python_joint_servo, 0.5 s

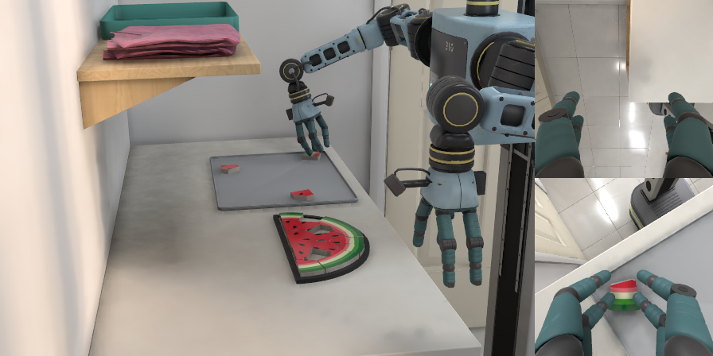R joints 80 97 -103 92 -81 85 114, 277 -526 39, -29 17 -94, 51 86 0, 33, tips 19 -24 131, 19 25 131, -19 20 133, -19 -21 133. L joints 107 116 -99 124 -93 99 -82, 281 479 162, 0 0 -100, 0 -100 0, 112, tips 19 66 131, 19 -66 131, -19 -66 131, -19 66 131. Torso joints 632. Base. Camera 637 1388 602, -11 -94 -32, -99 12 -2
right.servo_j([1.389, 1.689, -1.791, 1.605, -1.413, 1.484, 1.985])
right.gripper.move(0.033)
right.move_thumb(0.019, -0.024, 0.131)
right.move_index(0.019, 0.025, 0.131)
right.move_middle(-0.019, 0.020, 0.133)
right.move_ring(-0.019, -0.021, 0.133)
left.servo_j([1.863, 2.030, -1.735, 2.166, -1.621, 1.726, -1.427])
left.gripper.move(0.112)
left.move_thumb(0.019, 0.066, 0.131)
left.move_index(0.019, -0.066, 0.131)
left.move_middle(-0.019, -0.066, 0.131)
left.move_ring(-0.019, 0.066, 0.131)
torso.move(0.632)
base.move(0.000, 0.000, 0.000)

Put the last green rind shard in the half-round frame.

right.servo_j([1.406, 1.715, -1.752, 1.638, -1.423, 1.539, 1.994])
right.move_middle(-0.019, 0.007, 0.131)
right.move_ring(-0.019, -0.007, 0.130)
left.servo_j([1.863, 2.030, -1.735, 2.166, -1.621, 1.726, -1.428])
